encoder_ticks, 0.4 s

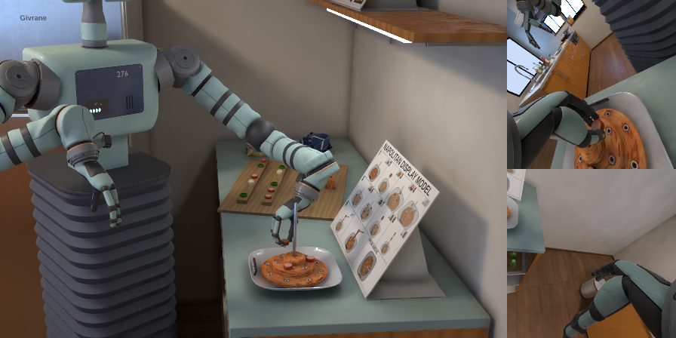R joints 38 56 -33 133 78 -115 100, 420 -204 250, 0 0 -100, 100 0 0, 81, tips 13 -10 103, 18 89 104, 3 90 105. L joints 37 35 -21 67 114 -106 -49, 486 241 87, -1 0 -100, 9 100 -1, 17, tips 13 -24 104, 18 -54 105, 4 -53 105. Torso joints 340. Base. Camera 1537 -735 752, -73 61 -32, 64 77 0
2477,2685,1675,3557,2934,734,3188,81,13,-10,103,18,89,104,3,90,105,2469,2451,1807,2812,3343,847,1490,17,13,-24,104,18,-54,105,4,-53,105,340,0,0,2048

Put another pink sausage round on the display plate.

2477,2684,1675,3556,2934,735,3187,81,13,-10,103,18,89,104,3,90,105,2468,2445,1808,2806,3332,855,1481,2,13,-29,103,18,-49,105,4,-52,105,340,0,0,2048
